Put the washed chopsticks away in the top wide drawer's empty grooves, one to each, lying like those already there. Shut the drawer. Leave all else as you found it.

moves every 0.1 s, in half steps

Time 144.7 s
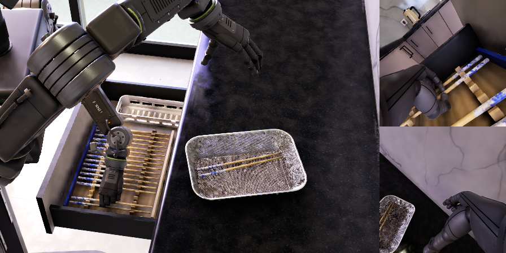C546 R522676466499600500599501488080t513490603i518589604m503590605r489590602l476588586e459627403 L442837501490599489515512598000t515470591i516454591m506463553r491465547l482465543e412750567

L500466503t500503500i499496501
L510442503501498498500i499495500m500500502r500500501l500500501
L523426502502494497500m500500505r500500503l501502502
L544406498505490494500r500501503l500502504
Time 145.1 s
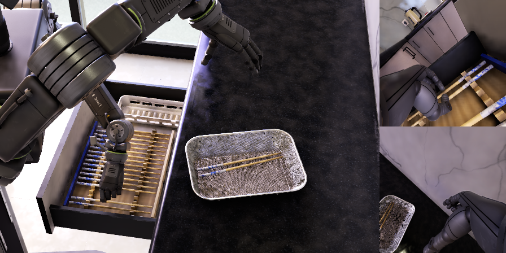C546 R522676466499600500599501488080t513490603i518589604m503590605r489590602l476588586e459627403 L444829501491599490514511598004t515472591i515449592m506463555r491465549l482465544e412746572

L562390494506486492500m499500505r500501506l500501503
L575376493507484490500m499501504r500501504
L579372491509484492500m500501504r500501504l500500501
L582374491509484492500m500500502r500500502l500500501
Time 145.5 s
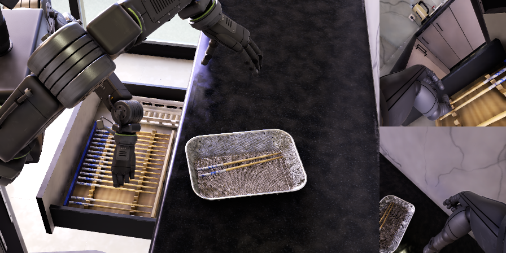C546 R522676466499600500599501488080t513490603i518589604m503590605r489590602l476588586e459627403 L456809501497600494506507600005t515473591i515448592m505464561r491466554l482467547e415740578

L583378489507484490500l500500501
L590384490508484489500l501500501
L600392490508482489500l501500501
L611404488510482490500l500500501
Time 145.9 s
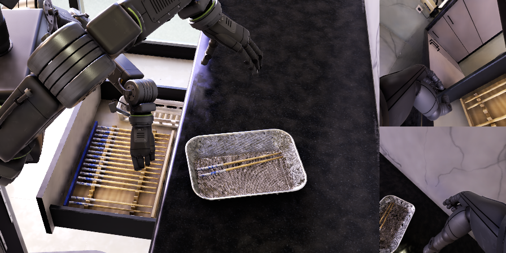C546 R521676466499600500599501488080t513490603i518589604m503590605r489590602l476588586e459627403 L471790499503600499497501600005t515473591i515448592m505463562r491466555l482467548e423738578

L618416489509482492500l500500501
L627432487509482492500l500500501
L632444487510484490500
L638462486512484491500
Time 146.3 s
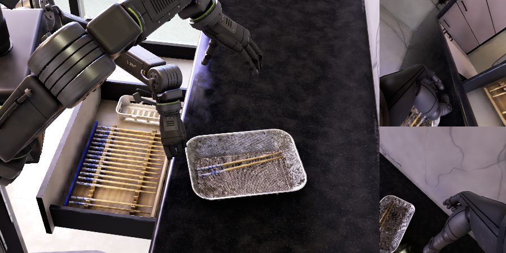C546 R522676466499600500599501488080t513490603i518589604m503590605r489590602l476588586e459627403 L493777498508600505486496599005t515473591i515448592m505463562r491466555l482467549e437739571

L641474485512484491500l500500501e599484444
L644484485512482491500e600470443
L642494486510482490500e593468439
L628516489509486492500
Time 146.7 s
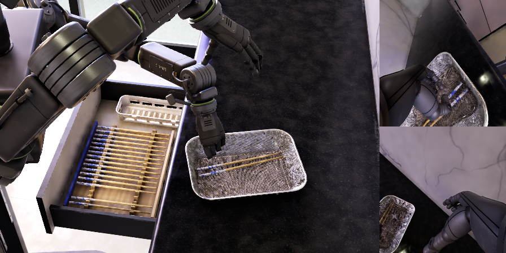C546 R522676466499600500599501488080t513490603i518589604m503590605r489590602l476588586e459627403 L518774496511599512476491597005t515473591i515448592m505463562r491466555l482467550e454736561

L607542490508488493500
L570562493506492495500
L541566496
L516550499
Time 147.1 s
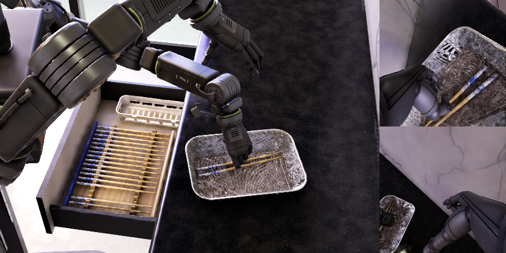C546 R522676466499600500599501488080t513490603i518589604m503590605r489590602l476588586e459626403 L533782494512598516471488595005t515473591i515448592m505463562r491466555l482467550e461736551

L503528500
hold
hold
hold
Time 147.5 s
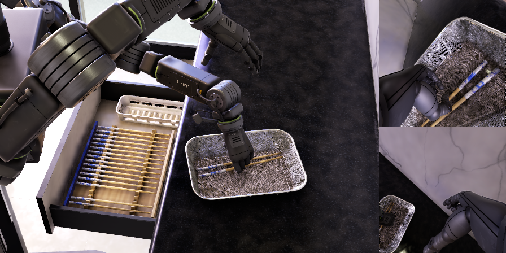C546 R521676466499600500599501488080t513490603i518589604m503590605r489590602l476588586e459626403 L533786494513598517471488595005t515473591i515448592m505463562r491466555l482467550e461737550

L500512493501502498500t500503500i500497500
L505522486503504500500t500506501i499494500
L505526486504504501500t500506500
L502520491504502501500
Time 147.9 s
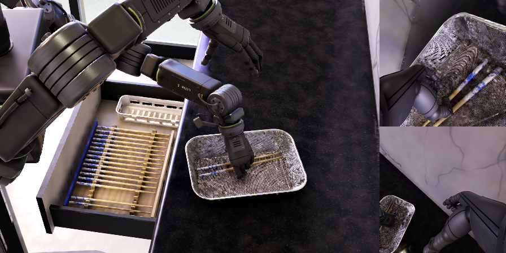C546 R522676466499600500599501488080t513490603i518589604m503590605r489590602l476588586e459626403 L534789493513598518472487595012t514477591i514443592m505463562r491466555l482467550e462737547

L500514497
L497510500
L497510500
L497508500
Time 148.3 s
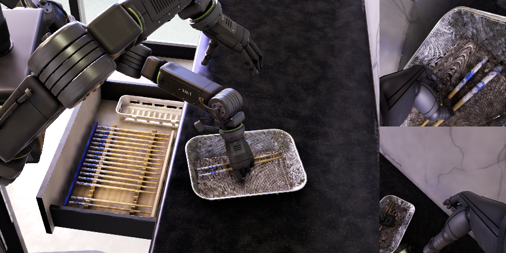C546 R522676466499600500599501488080t513490603i518589604m503590605r489590602l476588586e459626403 L534791493513597519472485595014t515479591i514442591m505463562r491466555l482467550e462737546

L498506499
hold
hold
hold
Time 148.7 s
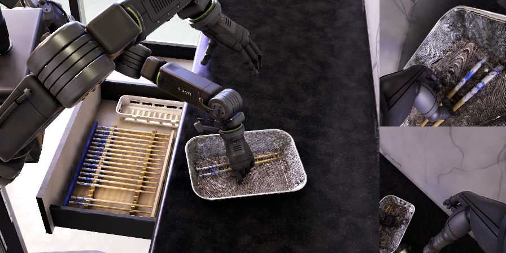C546 R521676466499600500599501488080t513490603i518589604m503590605r489590602l476588586e459626403 L534791492513597519472486595014t514479590i514442591m505463562r491466555l482467550e462737546

hold
L500506500i500504501
L504506501
L507506500499500504500
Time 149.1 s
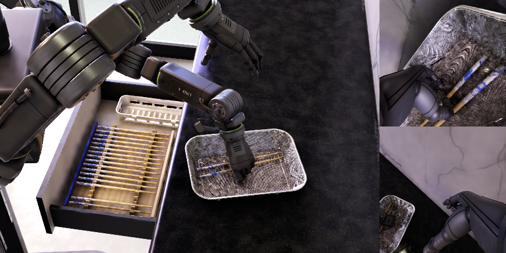C546 R521676466499600500599501488080t513490603i518589604m503590605r489590602l476588586e459627403 L535791492513597518472486595012t514479590i515446590m505463562r491466555l482467550e462737546

L509504502497500508500t500498500i500499501
L507502500485498514500t500495499i500501500m500500499r500500499l501500499
L504500501474498518500t500494498i500502500m500500497r500500497l501500498
L502500501476498515500t500495498
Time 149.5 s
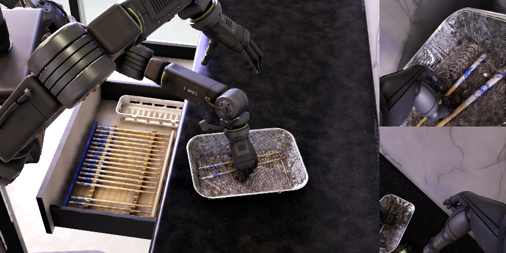C546 R522676466499600500599501488080t513490603i518589604m503590605r489590602l476588586e459627403 L536792492506599511473491596007t515475590i515449590m505463561r492466554l482467549e464737544

Lt500496499i500502500m500500497l501500498
Lt500497500i500502500m500500497r500500498l500500498
Li500502500r500500498l500500498
Lt500498500i500502500m500500497r500500498l500500498
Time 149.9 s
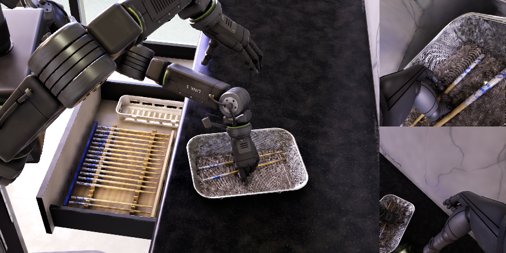C546 R522676466499600500599501488080t513490603i518589604m503590605r489590602l476588586e459626403 L536792492503600505473496596002t515471589i515451590m505463557r492466551l482467547e464737543

Lt500502502i499497502m500500505r500500504l500501503
Lm500500506
Lt500501501i500499501l500500504
L493500500496496502500t500495500i500504500
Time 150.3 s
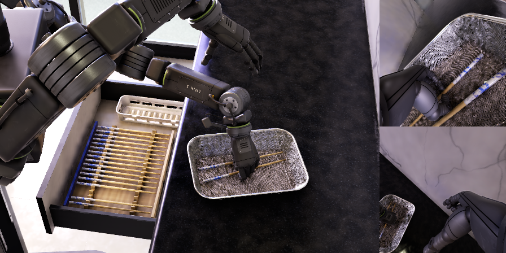C546 R522676466499600500599501488080t513490603i518589604m503590605r489590602l476588586e459626403 L536792492503600505473496596004t515472591i515449591m505463562r492466555l482468550e464737543

L490502500492490504500
L490502500489488504500t500495500i501504500
L493502500t500496500i500504500
Lt500500499i500501500
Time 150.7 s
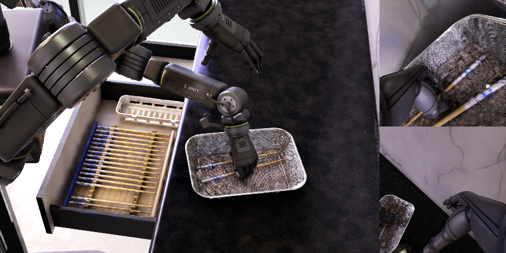C546 R521676466499600500599501488080t513490603i518589604m503590605r489590602l476588586e459626403 L535792492501600501467500595000t514468591i516453591m505463562r492466555l482467550e463738544

Lt501498498i501503498m500500498r500500498l500500498
L497498500m500500497l501500498
L497490500t501496498i501504498r500500497
L497478500i500503499m500500497l501500498
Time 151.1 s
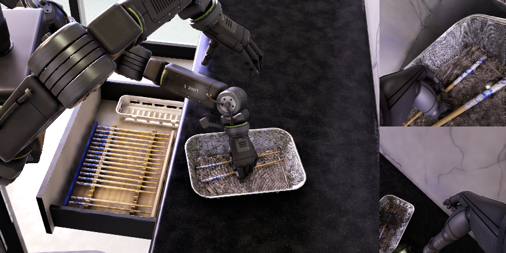C546 R522676466499600500599501488080t513490603i518589604m503590605r489590602l476588586e459626403 L535792492500600500467500594000t515468590i516454591m505463560r492466553l482467549e462738544

L498466499i500504499m500500497r500500498
L497456498r500500498l500500498
L498448499
L497454500i501504498m500500498r500500498l500500498
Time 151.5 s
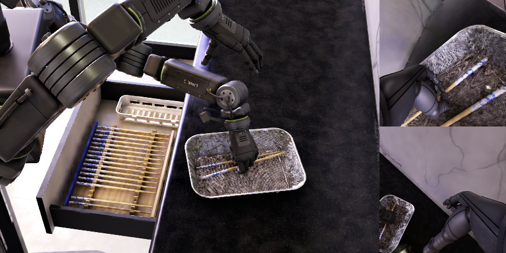C546 R522676466499600500599501488080t513490603i518589604m503590605r489590602l476588586e459626403 L535785492501600500467500594000t515468590i516454592m505463557r492466551l482467546e463737547

L498470499
hold
Lt500495498m500499498r500499498l500499499
hold
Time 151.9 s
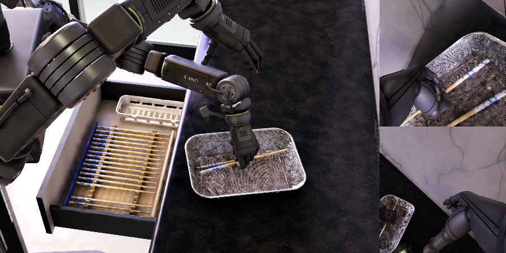C546 R522676466499600500599501488080t513490603i518589604m503590605r489590602l476588586e459626403 L535782492500600500467500594000t515468590i516454592m505463555r492466550l482467545e463736548

L497498500
L494482501
L489460502t501496498r500499499l500499499
L472436507500502500500
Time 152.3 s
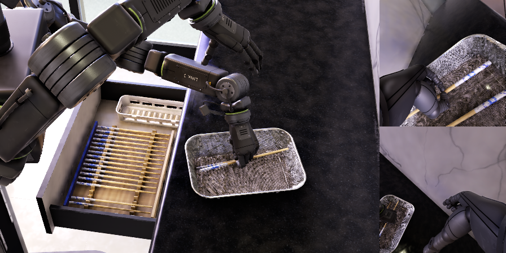C546 R522676466499600500599501488080t513490603i518589604m503590605r489590602l476588586e459626403 L534779492500600500467500594000t514468590i516454592m505462554r492465548l482466544e463735549

L449422512500506500500e487478558
L416434522500510500500e469478579
L386460529499516502500e445488591
L361486536499518502500e422498591
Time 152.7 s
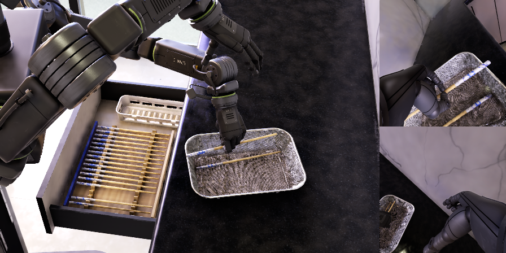C546 R522676466499600500599501488080t513490603i518589604m503590605r489590602l476588586e459627403 L523768495501600501472500596000t515468590i516454592m505462554r492465548l482465543e458732561

L352500537498520503500e411498589
L350502538499520502500
L350504538498520503500
L350504538499520502500
